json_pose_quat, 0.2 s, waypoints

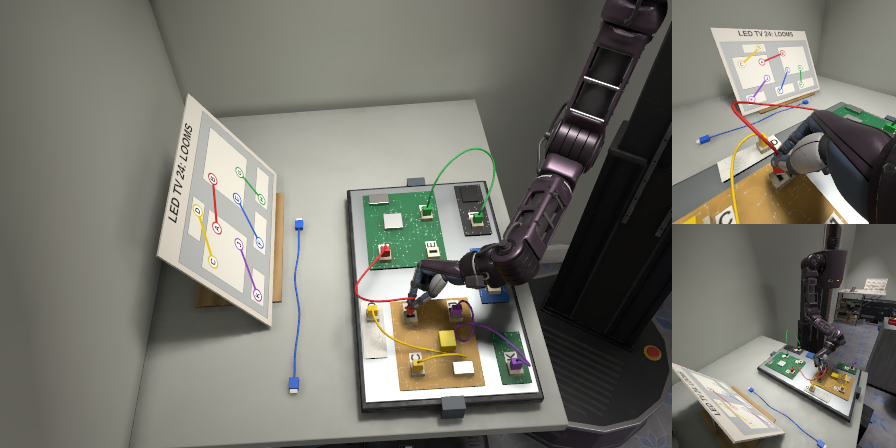R 503 -309 110, 61 -24 -76, -33 -94 3, 0, tips 13 33 105, 14 43 105, 6 38 53, -9 36 47, -18 35 42. Base. Camera 1019 -71 1040, -50 -38 -78, -55 83 -6
{"arm": {"position": [0.503, -0.309, 0.110], "rotation": [0.072, 0.925, -0.151, 0.342], "gripper": 0.000, "thumb": [0.013, 0.033, 0.105], "index": [0.014, 0.043, 0.105], "middle": [0.006, 0.038, 0.053], "ring": [-0.009, 0.036, 0.047], "little": [-0.018, 0.035, 0.042]}, "base": [0.000, 0.000, 0.000]}

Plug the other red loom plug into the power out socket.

{"arm": {"position": [0.503, -0.308, 0.108], "rotation": [0.132, 0.893, -0.276, 0.330], "thumb": [0.015, 0.054, 0.097], "index": [0.018, 0.022, 0.096]}, "base": [0.000, 0.000, -0.001]}
